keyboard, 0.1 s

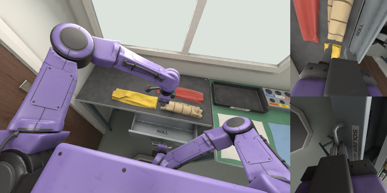R 97 768 130, 14 84 53, 17 -55 82, 10. L 101 581 333, 1 100 9, -22 10 -97, 40. Base. Head 12 58. Camera 1477, 0 85 53, 100 0 0

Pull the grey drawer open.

R> a1 s5 k1 x3
